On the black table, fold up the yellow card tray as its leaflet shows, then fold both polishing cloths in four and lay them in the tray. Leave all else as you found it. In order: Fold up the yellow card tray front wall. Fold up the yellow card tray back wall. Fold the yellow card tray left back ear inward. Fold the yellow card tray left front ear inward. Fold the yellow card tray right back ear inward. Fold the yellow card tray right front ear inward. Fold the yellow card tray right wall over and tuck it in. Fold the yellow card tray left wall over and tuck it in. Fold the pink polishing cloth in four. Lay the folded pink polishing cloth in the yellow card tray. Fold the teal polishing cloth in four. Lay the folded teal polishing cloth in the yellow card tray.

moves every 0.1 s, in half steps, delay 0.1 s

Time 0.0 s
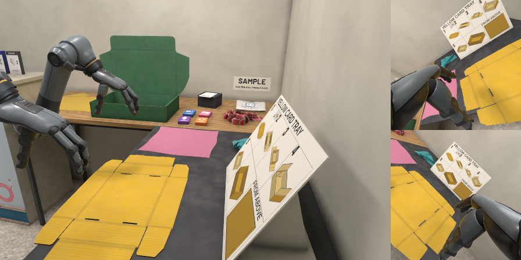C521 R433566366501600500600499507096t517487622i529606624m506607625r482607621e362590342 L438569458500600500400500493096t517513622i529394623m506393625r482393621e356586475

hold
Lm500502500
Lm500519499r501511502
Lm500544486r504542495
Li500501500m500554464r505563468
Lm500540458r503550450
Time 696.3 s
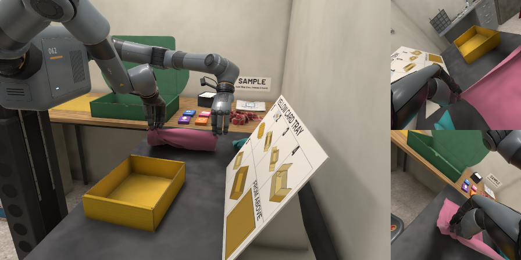C521 R462588481500600500519500598000t516537624i524550624m506552625r487547621e437489387 L522590469500600500518500598000t514459624i524448626m506450624r487453621e463535551

R500498506500498500500 L501490513
R500498511500496500500 L501488520500498500500
R500498513 L500488522500496500500
R500498513500498500500 L502488524
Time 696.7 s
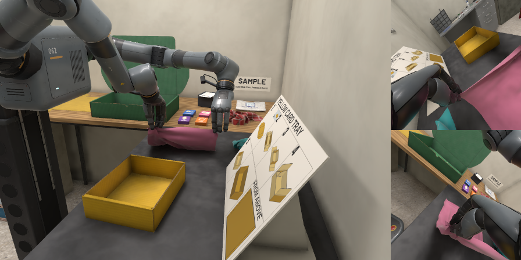C521 R462588483500600500517500599000t516537624i524550624m506552625r487547621e438488389 L522587473500600500517500599000t514459624i524448626m506450624r487453621e463534554

R500498513500496500500 L502488524500496500500
R501498515 L501490526
R500500517500496500500 L502492529500496500500
R499500519500496500500 L503494531500496500500
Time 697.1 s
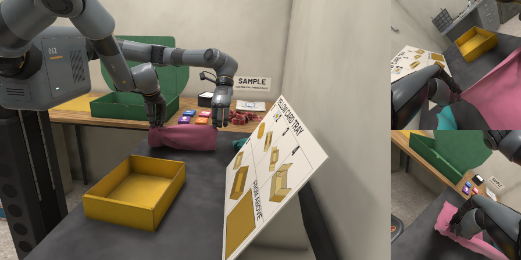C521 R462588486499600500514500599000t516537624i524550624m506552625r487547621e439486393 L523585479500600500514500599000t514459624i524448626m506450624r487453621e461533558

R500500522500496500500 L503498531500496500500
R500502523500496500500 L502500535500496500500
R499504525500496500500 L501502537500496500500
R501506526500496500500e511500528 L501504537500496500500e490492522
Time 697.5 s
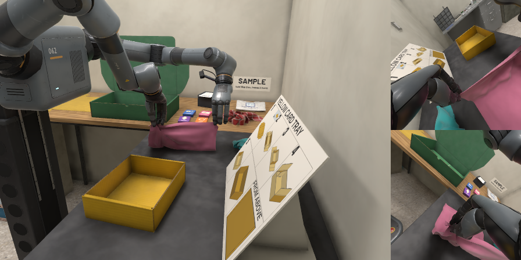C521 R462588491499600500511500599000t516537624i524550624m506552625r487547621e441486399 L523585486500600500511500599000t514459624i524448626m506450624r487453621e458533563

R500508528500496500500e511500532 L501506537500496500500
R501508526500496500500 L503508537500496500500
R501508526502496501500 L501510537500496500500
R502510524502496501500 L502510535500496500500
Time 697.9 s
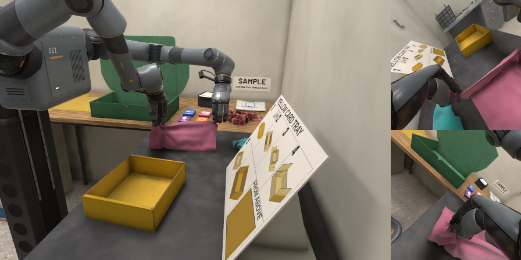C521 R462590496499600500508500600000t516537624i524550624m506552625r487547621e443486406 L523587494500600500508500600000t514459624i524448626m506450624r487453621e456532568

R500512522500496500500 L502512535500496500500
R500512522500496500500 L502516535500496500500
R499512521500496500500 L502520535500496500500
R501514520 L503520533
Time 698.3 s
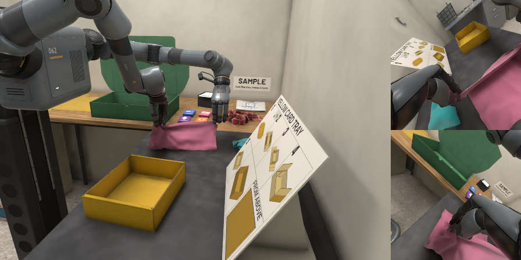C521 R462593501499600500505500600000t516537624i524550624m506552625r487547621e445487411 L524590501500600500505500600000t514459624i524448626m506450624r487453621e453533572

R501514520501498498500 L501522530502496501500
R502514518501496498500 L503520527
R500514517500496500500 L501522526500496500500
R500512517 L501520526
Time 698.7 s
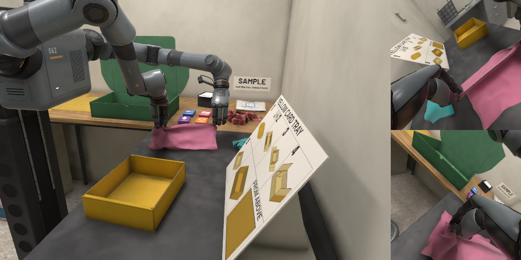C521 R463596505500600500503500600000t516537624i524550624m506552625r487547621e447490415 L524595507500600500503500600000t514459624i524448626m506450624r487453621e451535574

R500514517500498500500 L500520523500498500500
R501514515 L501520520500498500500
R500514511500498500500e507520509 L500520517500498500500
R500512511500498500500e507522503 L500520517500498500500
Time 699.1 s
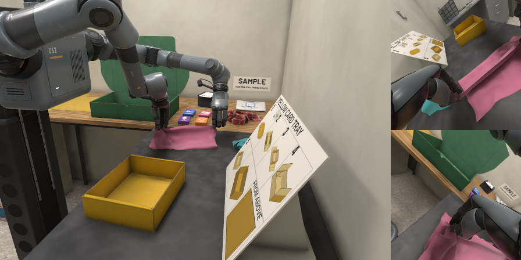C521 R463599508499600500501500600000t516537624i524550624m506552625r487547621e448493418 L524600512500600500501500600000t514459624i524448626m506450624r487453621e450536575

R500510511500498500500e507524498 L501520515
R500510511500498500500e507524498 L500518513500498500500
R501510509e506522496 L499514508
R500506504 L500508506
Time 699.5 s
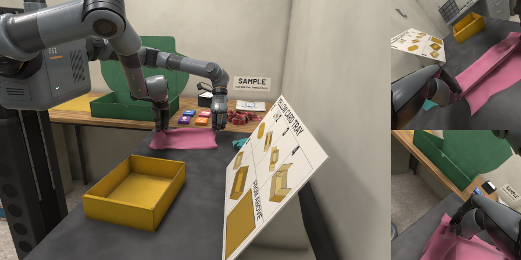C521 R463601511500600500500500600000t516537624i524550624m506552625r487547621e450498418 L524603515500600500500500600000t514459624i524448626m506450624r487453621e449537576

hold
hold
hold
R499500504 L500500504
R500500506502500501500 L501500509
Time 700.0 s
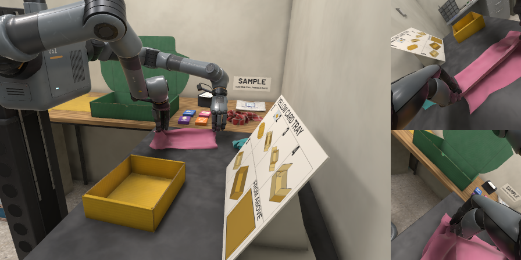C521 R463602511500600500500500600000t516537624i524550624m506552625r487547621e450499418 L524604515500600500500500600000t514459624i524448626m506450624r487453621e449538576

R500502511 L501502513
R500504511502500501500 L501504513
R498506510503500499500 L501506513
R498506510 L501506513e499494502
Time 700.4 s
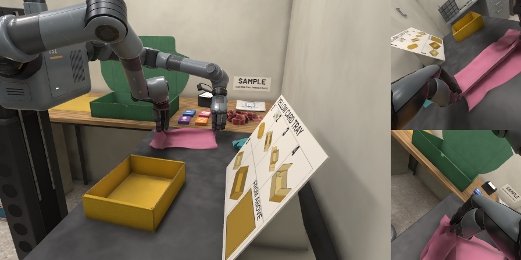C521 R463603513499600501500499600000t516537624i524550624m506552625r487547621e451501419 L524605518500600500500500600000t514459624i524448626m506450624r487453621e448538576

R497508507502500501500 L501506513
R498508506504500501500 L502506511
R499510504504500500500 L501510509
R497512501504500500500 L502510507
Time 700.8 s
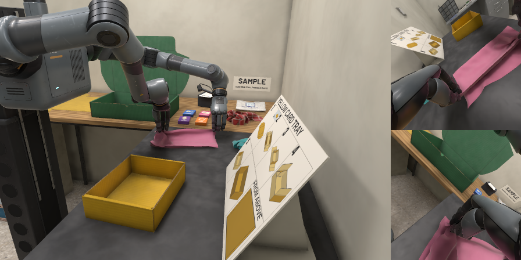C521 R463604515499600503500497600000t516537624i524550624m506552625r487547621e451505418 L524606521500600500500500600000t514459624i524448626m506450624r487453621e448538576

R498514499 L500512504
R498514499504500501500 L500512504
R500512500504500500500 L499512504
R501510498 L499510502
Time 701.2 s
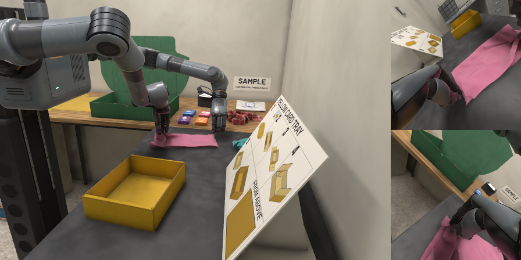C521 R462607515499600506499494600000t516537624i524550624m506552625r487547621e452510415 L524609522500600500500500600000t515458623i524450625m506449624r487453621e448539576

R501506498502500501500
Lt503494498i500502498m500502499r500496500
hold
Li500502499m500501500
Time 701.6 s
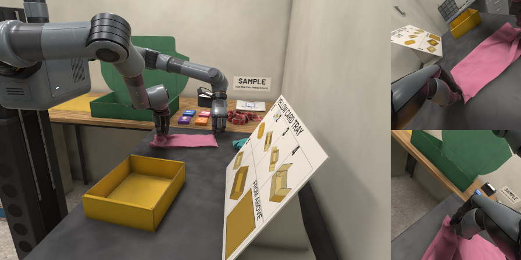C521 R463608515499600507499493600000t516537624i524550624m506552625r487547621e452511415 L524610522500600500500500600000t515458623i524449625m506449624r487451620e448539576

Lt502496499i500502499
Lt501496499
R498500499 Lt501497499i500502499
R494500500503500499500
R491500501
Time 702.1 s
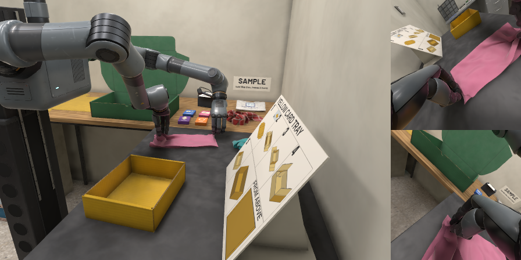C521 R462608515500600508499492600000t516537624i524550624m506552625r487547621e452513414 L524610522500600500500500600000t516458623i524448625m506449625r487449621e448539576

R491500501504500500500
R493502502
R493502502502500501500
R495500502502500501500
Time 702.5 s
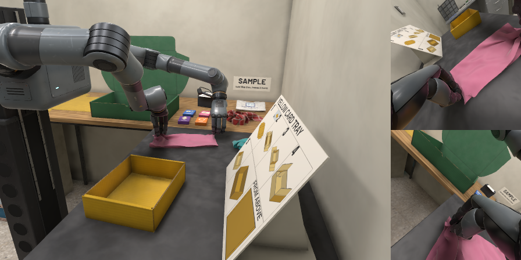C521 R461608515500600510499490600000t516537624i524550624m506552625r487547621e452517411 L524610522500600500500500600000t516458623i524448625m506449625r487449621e448539576

hold
hold
L504486500500498500500
Rt502514495i500495498m500498498r500504501 L506470500500496500500t501501500i500498501m500497500r500495501
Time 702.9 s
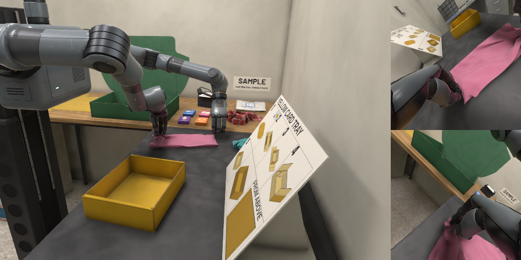C521 R460608516499599510500490599000t516537624i524550624m506552625r487547621e452517411 L525609522500600500499500600000t516458623i524448625m506449625r487449621e448539576

Rt501500499i501508501m500508500r499510500 L508464501500494500500t501513501i501487502m500490501r499485501
Rt501488500i502518501m500516501r498520501 L508466501500494500500t501521501i502478501m500479501r498481501
Rt501483500i502517500m500513499r499515500 L507472498500494500500t500522500i502482500m500484500r498481500
Rt500486501i501514500m500511500r499508499 L504476500500492500500t500514499i501487499m500489499
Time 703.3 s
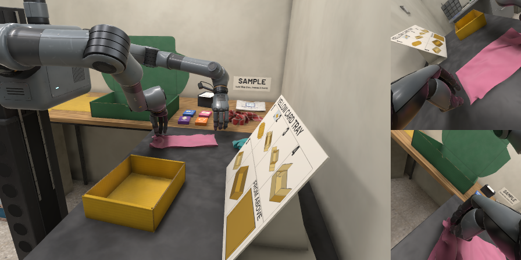C521 R460608516499599510500490599019t517529623i525564625m506565625r486564622e452517411 L526602522500600500495500600030t517477624i526429626m506431625r485429622e448536577

R501502509504500500500t500494500i501506499r499506499 L504480500500490500500t500506499i500495498m500493499
R500504517509500499500m500503500 L503482499500488500500i500498499
R499506521511500500500 L503484499500486500500
R499504521508500501500 L503484499500486500500
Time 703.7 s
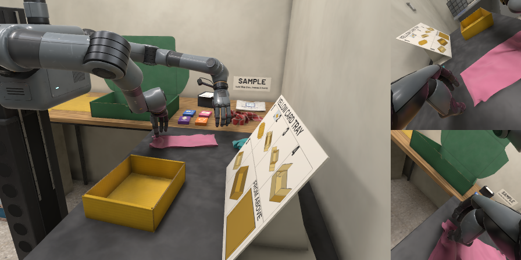C521 R460609519500599515500485599031t517523623i526570624m506571624r485570621e451522410 L527598522500600500486500599042t517482623i526424625m506424624r485424621e446534579

R498500527r500501500 L503484499500486500500
R499500532 L503486499500486500500
R500500530 L503488499500486500500
R502498524 L503488499500488500500e495482509
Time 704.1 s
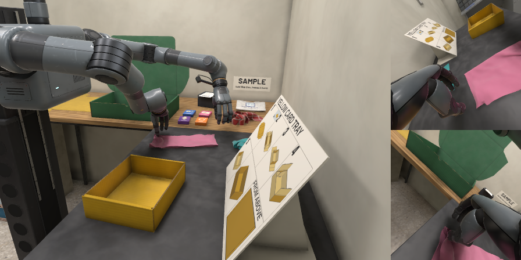C521 R460609525499599517499483599031t517523623i526570624m506571624r485571621e452524414 L528595522500600500476500597042t516483623i526424625m506424624r485424621e445532581

R501490520500504500500 L501488498500488500500e495482509
R501482515498506499500 L501488496500488500500e493488508
R501474513496506499500 L501492496500488500500e493496506
R502470511496506500500 L501492498500488500500
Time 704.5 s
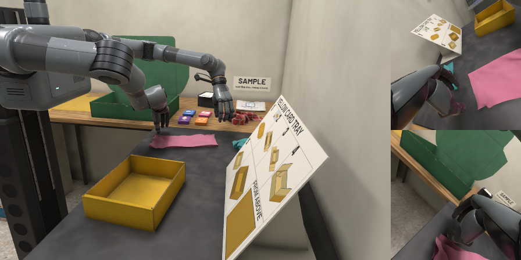C521 R461606528500599515503485599031t517523623i526570624m506571624r485571621e452524417 L528593521500600500467500594042t516483623i526424625m506424624r485424621e444529582

R502470507496506500500 L500494500500488500500
R504472501496508500500 L501494498500488500500
R505472498496510500500 L501496496500490500500
R506474496496510500500 L501494496500490500500
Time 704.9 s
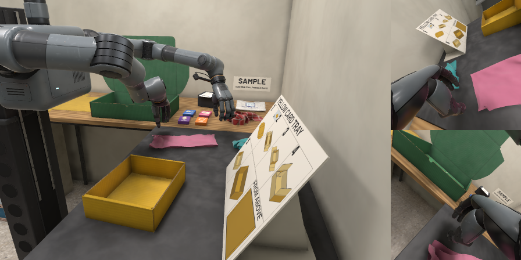C521 R461599529500599512509488599031t517523623i526570624m506571624r485571621e452521417 L529591521500600500459500591042t516483623i526424625m506424624r485424621e443528583

R507476494496510500500 L501496496500490500500
R507474492496510500500 L501498498501492498500
R506474489496510500500 L500498500501492498500
R507476488496510500500 L499500497500492500500
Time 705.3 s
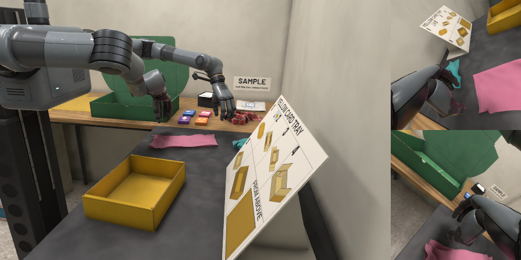C521 R463594527501600509516491598031t517523623i526570624m506571624r485571621e452518415 L529591521500600501453500588042t516483623i526424625m506424624r485424621e442528584

R504486491 L499500497
hold
R501500498
hold
R500500500
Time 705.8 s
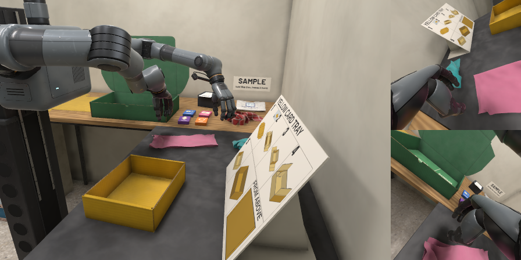C521 R464592526501600507519493598031t517523623i526570624m506571624r485571621e452517414 L529591520500600500451500587042t516483623i526424625m506424624r485424621e442528584

Re500488504
R500502500e500490506 L500502500e501490498
Re500494504 Le501486498
Re500498504 Le501484496
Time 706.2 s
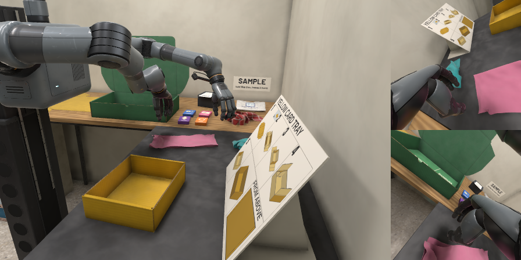C521 R464592526501600507519493598031t517523623i526570624m506571624r485571621e452515414 L529591520500600500451500587042t516483623i526424625m506424624r485424621e442526584

Re500496504 Le501482496
R498500499498500499500e499494504 Le502478494
R499502497e499494504 Le502478494
R500500500e499492504 Le502478494
